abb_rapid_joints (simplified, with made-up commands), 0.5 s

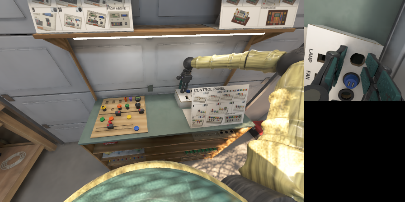R joints 119 51 45 91 -71 -69 -56, 800 -410 971, 0 0 -100, 100 -8 0, 39. Torso joints 666. Base. Head -10 44. Camera 132 -15 1518, 71 -12 -69, -17 -98 0
MoveAbsJ [119.1,50.6,45.4,91.1,-71.1,-69.2,-55.7], v10, fine, tool0;
g_MoveTo 38.7;
Set_torso [665.6];
Set_base [0.0,0.0,0.0];
Set_head [-10.0,44.0];

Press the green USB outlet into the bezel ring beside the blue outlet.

MoveAbsJ [118.5,42.8,47.3,96.9,-70.5,-66.2,-43.6], v300, fine, tool0;
g_MoveTo 42.7;
Set_base [-0.1,0.0,0.0];
